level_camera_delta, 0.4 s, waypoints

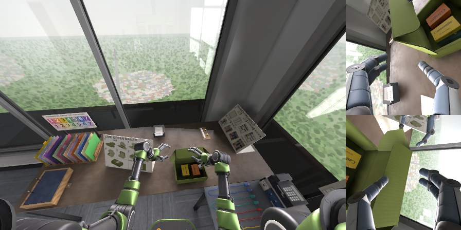R 138 786 419, -70 41 58, -31 -91 26, 66, tips 0 -42 145, 12 41 147, -12 41 146. L -44 817 452, 71 51 47, -14 77 -62, 66, tips 0 42 146, 12 -40 146, -12 -41 146. Base. Camera 1030, 0 69 73, 100 0 0

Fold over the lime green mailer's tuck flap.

R513497474500497499501t500500500i500500500m500500500 L500501501500500500499t500500500i500500500m500500500 B500500500
